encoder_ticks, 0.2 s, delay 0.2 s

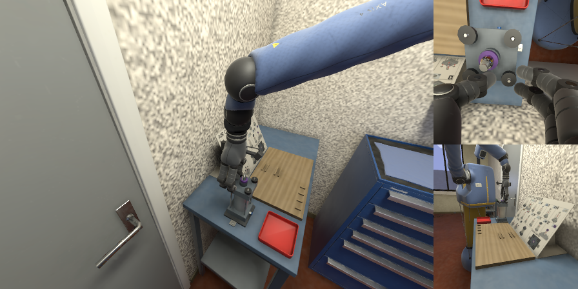R joints 128 17 -110 126 -63 24 39, 545 34 198, 1 0 -100, -94 35 -1, 29, tips 0 -26 176, 15 25 176, -15 25 178. Torso joints 634. Base. Camera 142 11 619, 81 17 -55, 20 -98 -1
3502,2242,798,3482,1334,2320,2493,29,0,-26,176,15,25,176,-15,25,178,634,0,0,2048

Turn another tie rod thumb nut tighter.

3517,2237,782,3484,1356,2324,2132,29,0,-26,176,15,26,178,-15,24,178,634,0,0,2049
